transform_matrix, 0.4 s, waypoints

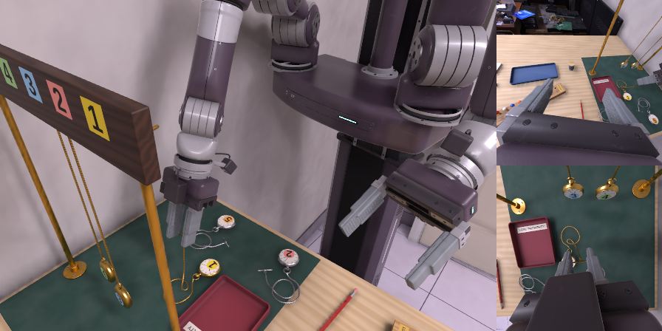R 539 14 98, 35 10 -93, 27 -96 0, 29. L 406 317 227, 85 -9 -53, -12 -99 -3, 94. Camera 723 440 551, -52 -65 -55, -78 63 0
right matrix: 0.896 0.275 0.348 0.539 0.255 -0.961 0.102 0.014 0.362 -0.002 -0.932 0.098; gripper: 0.029
left matrix: 0.521 -0.118 0.845 0.406 -0.086 -0.993 -0.085 0.317 0.849 -0.028 -0.527 0.227; gripper: 0.094

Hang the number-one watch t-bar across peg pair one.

right matrix: 0.783 0.236 0.576 0.492 0.193 -0.972 0.136 0.045 0.592 0.005 -0.806 0.255; gripper: 0.027
left matrix: 0.521 -0.117 0.845 0.406 -0.087 -0.993 -0.085 0.317 0.849 -0.029 -0.528 0.227
